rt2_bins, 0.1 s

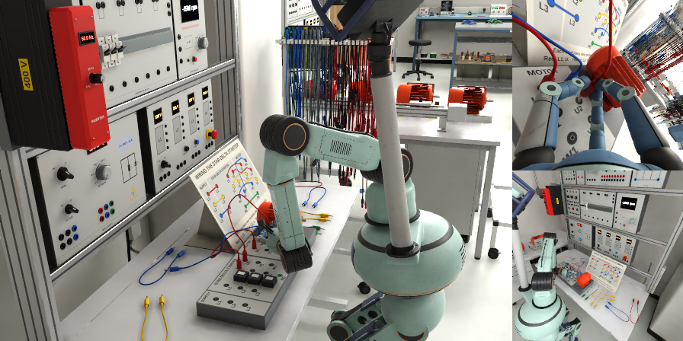R 298 74 102, 55 -82 -14, -80 -57 21, 6, tips 0 -21 146, 6 0 147, -5 2 148. Base. Camera -187 1486 881, 33 -87 -36, -94 -34 -3

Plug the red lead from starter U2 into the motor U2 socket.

0 128 126 126 128 128 128 234 128 128 128 128 128 128 128 128 128 128 128 128
